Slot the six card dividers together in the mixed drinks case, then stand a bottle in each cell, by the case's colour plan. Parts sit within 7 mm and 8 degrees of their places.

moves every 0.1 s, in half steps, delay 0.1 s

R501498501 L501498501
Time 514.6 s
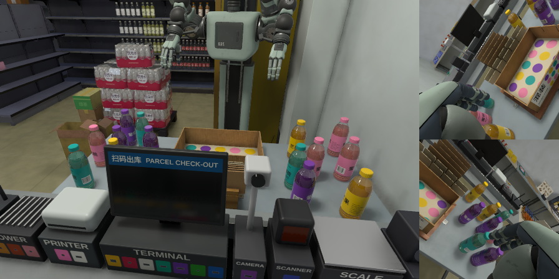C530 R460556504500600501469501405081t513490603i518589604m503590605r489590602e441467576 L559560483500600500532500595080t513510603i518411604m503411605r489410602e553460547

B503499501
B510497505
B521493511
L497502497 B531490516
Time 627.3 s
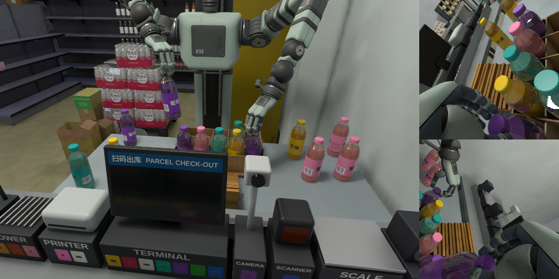C530 R469548441508599488562486423018t514524604i518553605m503556606r490549602e403472509 L536588422500600499572500570037t513486604i517437605m504437605r490441602e586487475

R589478522495504497500 L554442497500488500500t499499500
R589482522493504495500 L583470493500482500500e546496542
R585494520495504494500 L600494489500476500500i500501500
R578508519496504496500 L607504488500476500500
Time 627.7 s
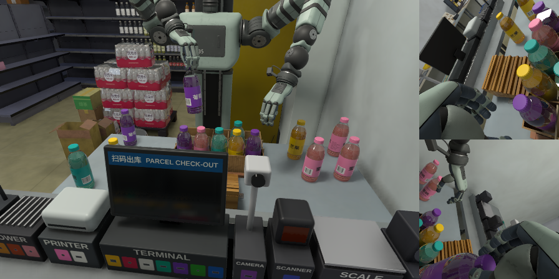C530 R487545445510598484559481422018t513524604i518552605m503556606r490549602e418465506 L552581420500600499562501578036t512485604i518436606m504437605r490436602e595485485

R568522517495504497500 L604502488500476500500
R554538516493504495500 L603502489500476500500
R540552512493502495500 L603500489499476499500
R528564510493502495500 L603502489500476497500
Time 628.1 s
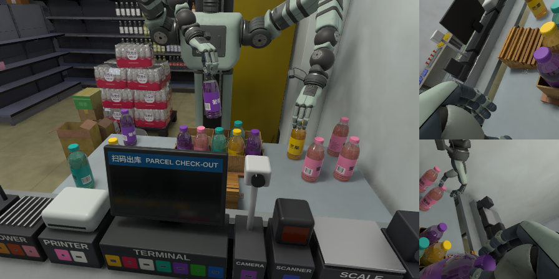C530 R500554448511597480557477421018t513524604i518552605m503556606r490549602e433465498 L575582417500600499548501588036t512485604i518436605m504437605r490436602e602488491

R517568507495504497500 L604502488501476499500
R507564505495504497500 L604502488500476500500e525524516
R501550504 L604500490500476500500e525526513
R498532504 L601500490499476499500
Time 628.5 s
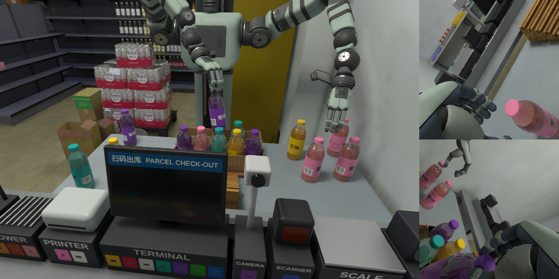C530 R503568448513596477555474421018t513524604i518552605m503556606r490549602e441472489 L597583414500600500532500595036t512485604i518436605m504437605r490436602e608492495

R497514503 L586498491499478499500
R497504503499500499500 L567500494500484500500
L541498498500490500500
L517498501
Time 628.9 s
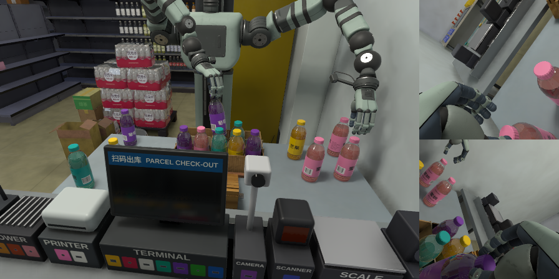C530 R503570448513596476554473421018t513524604i518552605m503556606r490549602e442473487 L612583413500600500520500598036t512485604i518436605m504437605r490436602e610495495

hold
hold
Rm501491496
hold
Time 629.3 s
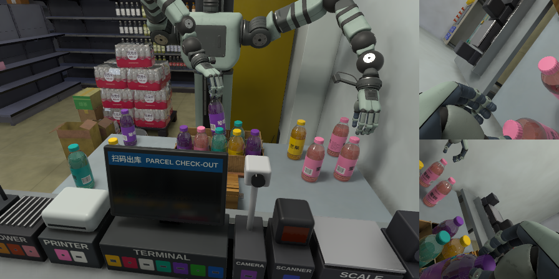C530 R503570448513596476555473421018t513524604i518552605m503556606r490549602e442473487 L613583412500600500520500598036t512485604i518436605m504437605r490436602e610495495

R497496503
R496494501 L497496503
hold
hold
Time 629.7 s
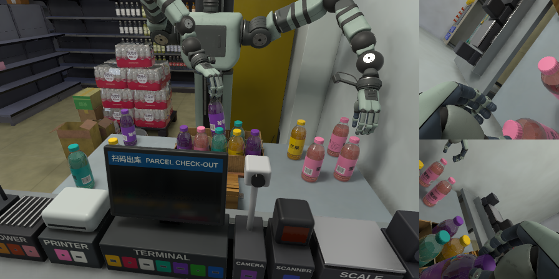C530 R502570448513596476555473421018t513524604i518552605m503556606r490549602e442473487 L613583412500600500520500598036t512485604i518436605m504437605r490436602e610495495

hold
R503508500 L497512503
R506518495 L498528504499500499500
R506520492 L500540503
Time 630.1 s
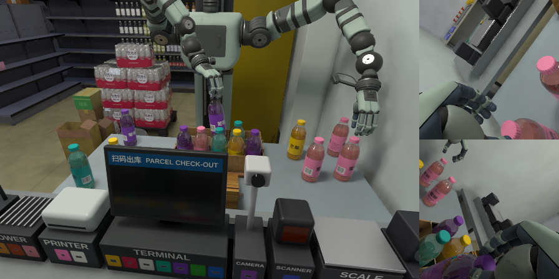C530 R503572447513596476555473421018t513524604i518552605m503556606r490549602e443475485 L612586413500600500520500598036t512485604i518436605m504437605r490436602e610496494

R506512495 L500544503t500498500i500502500m500502500r500502500
R498506504 L498538504t500495500i500506500m500505500r500505500
R489502515 L498524504
R485500519 L497508503t500495500i500506500m500505500r500505500
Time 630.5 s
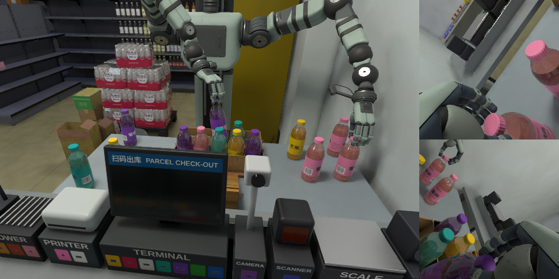C530 R503575447513596476555473421018t513524604i518552605m503556606r490549602e444477483 L613594413501600500520500598028t512482604i518441606m504441605r490440602e611501492

R486502518 Lt500496500i500506500m500505500r500505500
R494508508 Lt500496500i500506500m500505500r500505500
R501512499 Lt500496500i500506500m500499500r500505500
R503508497 Lt500499500i500502500m500501500r500506500
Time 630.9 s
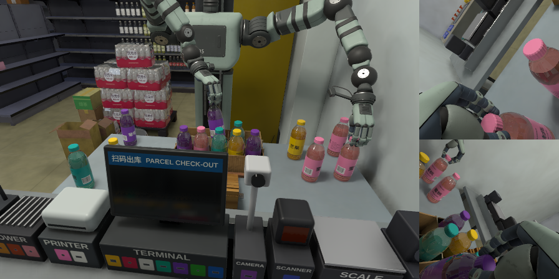C530 R502577449513596476554473421018t513523604i518552605m503556606r490549602e443478482 L612594412501600499520501598021t513479605i518446606m503444606r490445602e611501492

Lt501493498i500504498m500503499
Lt501487496i500507497m500505498
hold
L500498503i499508498m500505499r500502500
Lm500505499
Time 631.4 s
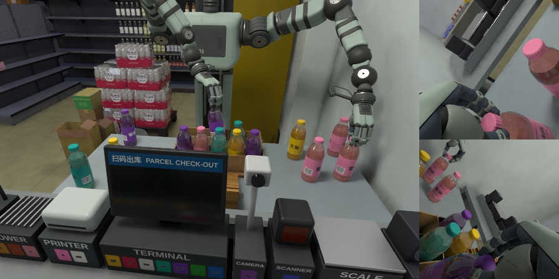C530 R502578448513596476555473421018t513523604i518552605m503556606r490549602e444479481 L612594413501600499520500598019t513477604i518447605m503443605r490450602e611501492

hold
R500498500501502501500 L500492503
R506502495507502505500i499493498 L500484503
R513508488515500508500 L497468503499504499500
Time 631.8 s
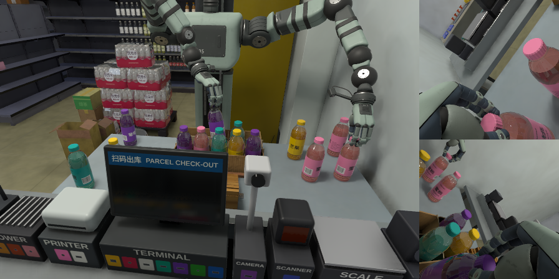C530 R502579448512597477554475420018t513523604i518552605m503556606r490549602e445479481 L613594413501600500520500598019t513477604i517447606m503444606r490452602e611501492

R520512480521500511500e515514490 L496448501497508500500t500487496i500509497m501505498
R521516476526500514500e523520487 L494428502497512500500t501485496m501506498
R520518477526500514500 L494416505496514498500t501484495i500511496
R517526483521500511500 L493408507493518498500m500507497
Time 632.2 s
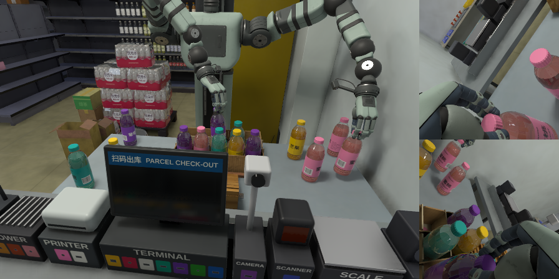C530 R506582444505599491555490417018t513523604i517552605m503556606r490549602e448481480 L613586413501600499524501597019t513477604i518447605m504444606r490452602e610497495

R509538492 L490408506492524500500i499510497e498472528
R503540500501500501500 L485412508493526501500
R499530501 L481416512493528501500
R497522503t500508498i500496499m500495498 L475418514492530500500
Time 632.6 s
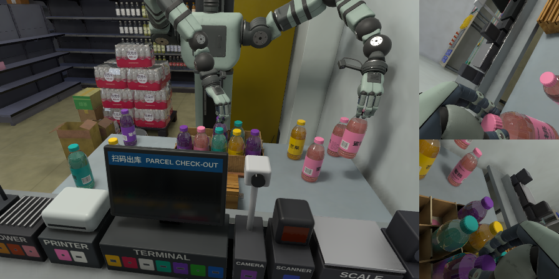C530 R509590442499600501556501417018t513523604i517552605m503556606r490549602e452487476 L611569413500600494539506592018t513477604i518447605m503444606r490452602e609490501

R497510503t500501500i500501500m500499500 L471428518492530500500
Rt500499500m500501500r500501500 L465436521492530500500e485474513
Ri500501500m500501500 L458446522492530500500e473464503
Rt500499500i500501500m500501500r500502500 L451456523493528498500e465458497
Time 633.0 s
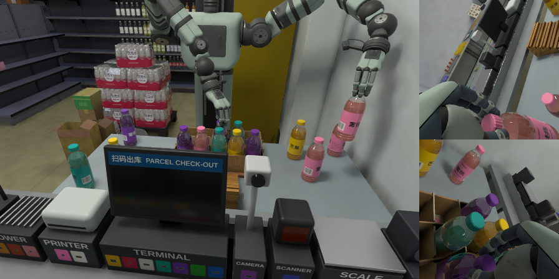C530 R509593442499600500556500417021t514522604i517554605m503557606r490550602e453489475 L604553417498599487561512578018t513477604i518447606m503444606r490452602e605481507

Ri500501500m500502500r500502500 L445464525492528500500e463462495
R497490503t499495500i500506500m500505500r500506500 L440470529492530500500e466468495
R498468504t499492500i500511500m500507500r500510500 L436476533492530500500e469472495
R489446499i500510500m500505500r500510500 L430484536490530501500e469474495
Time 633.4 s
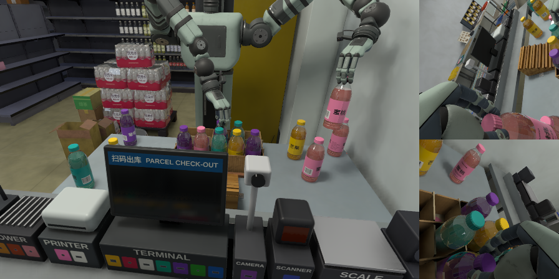C530 R508592441499600500556501417027t513519605i517557605m503560606r490554602e453487476 L593547421496598482576515563018t513477604i518447606m503444606r490452602e597473507

R469432493500498500500t499497500i500505500r500509500 L426490537490528501500e471476494
R443442481500496500500r500505500 L420498536492528500500e468478491
R418472471500496500500t500501500i500499500 L417504536492528500500e460478482
R401496465500494500500 L419512538492526500500e451480472
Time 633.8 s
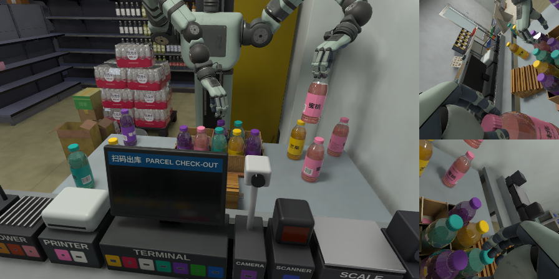C530 R501580439499600500557501418038t513514605i517565605m503564606r489564602e441480480 L577546428492597477588518545018t513477604i518447606m503444606r490452602e589467505

R396504461500494500500 L423518537492526500500e447482464
R396504461500494500500 L426524537492526500500e446490457
R397502463500494500500 L430528536493528501500e452498452
R399502464500494500500 L437532532493528501500e467508454
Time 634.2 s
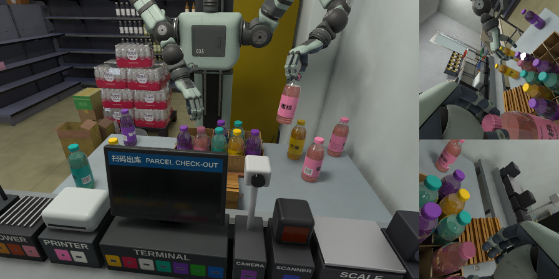C530 R479581430499600500561501421037t513515604i517564605m503564606r489564602e423483482 L560551435488596474595519526018t513477604i518447606m503444606r490452602e578464497

R397502463500494500500 L446538527492528500500e483516459
R397502463500494500500 L453542523492530500500e494522460
R397502463500494500500 L462542520492528500500
R397502463500494500500 L472540517492526500500
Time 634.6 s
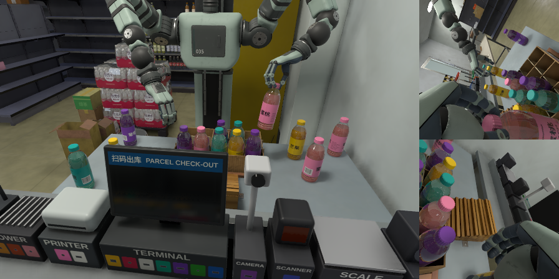C530 R458582422500600501564501423037t513515604i517564605m503564606r489564602e411487485 L549561440482594472598520504018t513477604i518447606m503444606r490452602e575468489

R399502464500494500500 L479536513493522501500
R401502465500494500500 L487528509496518501500
R400502463 L493520507497512500500
R413502468499496501500 L498510504497506500500
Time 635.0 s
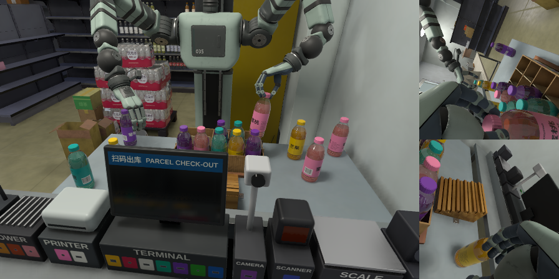C530 R439583415500600501567501426037t513515604i517564605m503564606r489564602e405491486 L546568442478593471598520490018t513477604i518447606m503444606r490452603e575472483

R435500478499496501500 L500500503
R460498488
R482498498
R496498501
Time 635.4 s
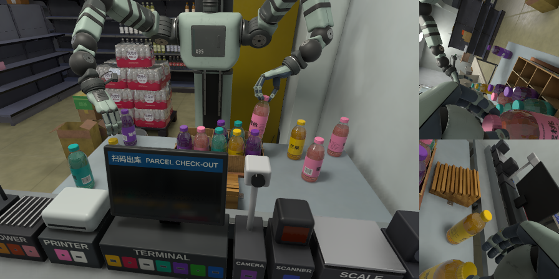C530 R424583409499600501569501428037t513515604i517564605m503564606r489564602e402497485 L545570442478593471597519487018t513477604i518447606m503444606r490452603e575473482

hold
hold
hold
hold
